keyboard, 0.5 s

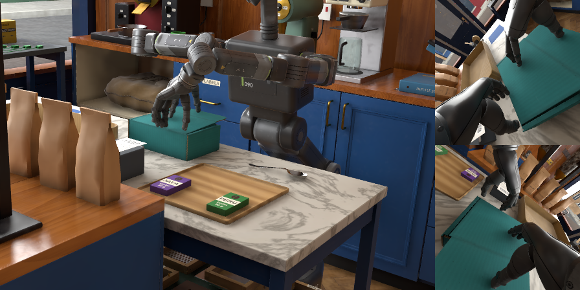R -82 503 1927, -1 100 -1, -72 -1 -69, 96, tips 15 -13 123, 21 106 124, 4 107 125, -12 107 121, -27 101 104. L -103 501 1767, 1 99 -13, 80 -9 -59, 60, tips 15 -9 124, 21 -84 126, 4 -84 125, -13 -85 121, -28 -87 109. Base. Camera 603, 1 30 95, 100 -5 0

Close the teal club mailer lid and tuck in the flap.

R> d5 f11 w4 k7 e1 j5 L> d1 f7 x1
